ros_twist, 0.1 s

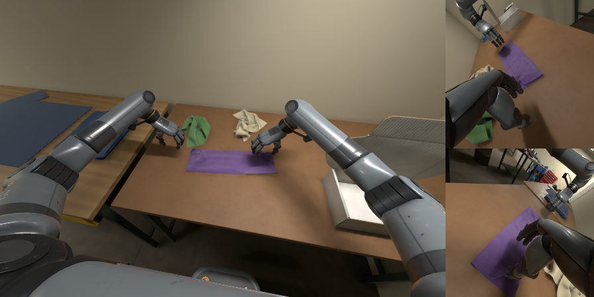R 603 -106 76, 1 0 -100, -26 97 0, 59, tips 17 9 124, 27 84 125, 6 84 124, -16 84 121. L 588 322 79, -2 9 -100, -8 99 9, 50, tips 17 -14 123, 27 -80 125, 6 -80 124, -16 -80 121. Base. Head 9 49. Camera 127 12 624, 65 10 -75, 15 -99 0

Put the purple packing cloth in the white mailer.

right_twist: {linear: {x: -0.017, y: 0.061, z: 0.008}, angular: {x: -0.03, y: 0.01, z: -0.10}}
right_gripper: {position: 0.058}
right_thumb: {thumb_x: 0.000, thumb_y: 0.000, thumb_z: 0.000}
right_index: {index_x: 0.000, index_y: 0.000, index_z: 0.000}
right_middle: {middle_x: 0.000, middle_y: 0.000, middle_z: 0.000}
right_ring: {ring_x: 0.000, ring_y: 0.000, ring_z: 0.000}
left_twist: {linear: {x: 0.000, y: 0.000, z: 0.000}, angular: {x: 0.00, y: 0.00, z: 0.00}}
left_gripper: {position: 0.050}
left_thumb: {thumb_x: 0.000, thumb_y: 0.000, thumb_z: 0.000}
left_index: {index_x: 0.000, index_y: 0.000, index_z: 0.000}
left_middle: {middle_x: 0.000, middle_y: 0.000, middle_z: 0.000}
left_ring: {ring_x: 0.000, ring_y: 0.000, ring_z: 0.000}
cmd_vel: {linear: {x: 0.000, y: 0.000}, angular: {z: 0.00}}
head: {pan: 0.00, tilt: 0.00}
